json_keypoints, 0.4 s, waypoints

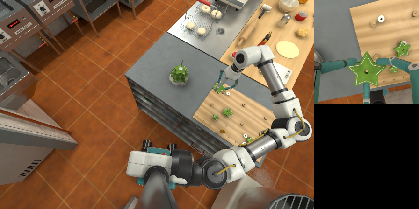R 534 -344 203, 0 1 -100, -96 -30 0, 54, tips 0 -31 198, 26 16 199, -33 19 200. Base. Camera 44 -4 1024, 36 6 -93, 14 -99 -1
{"arm": {"points": [534.5, -345.6, 322.9, 569.3, -333.2, 202.9, 498.8, -355.0, 202.9], "thumb": [0.0, -30.8, 198.5], "index": [26.1, 16.2, 198.8], "middle": [-33.3, 19.0, 199.8]}, "base": [0.0, 0.0, 0.000]}

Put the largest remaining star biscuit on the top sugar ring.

{"arm": {"points": [594.5, -250.7, 361.9, 620.9, -236.9, 242.0, 567.3, -260.0, 241.8], "thumb": [-1.0, -27.0, 197.7], "index": [14.3, 15.6, 196.3], "middle": [-14.4, 11.9, 195.8]}}
